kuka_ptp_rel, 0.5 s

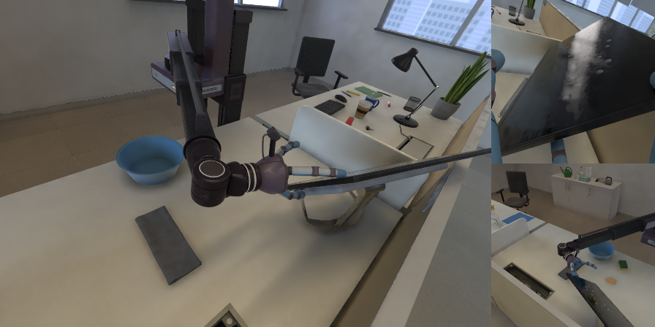R joints -63 268 277 86 -97 10, 264 965 328, -94 35 -7, 35 92 -18, 142, tips 0 -82 147, 60 61 143, -78 20 146. Torso joints 615. Camera 688 1125 653, -59 -51 -63, -73 67 14

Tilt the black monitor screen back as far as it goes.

PTP_REL {A1 1.34, A2 0.7, A3 0.5, A4 -1.94, A5 -0.44, A6 -18.14}
SET_index({index_x 11.1, index_y -14.5, index_z 1.5})
SET_middle({middle_x 4.7, middle_y 19.0, middle_z 0.2})
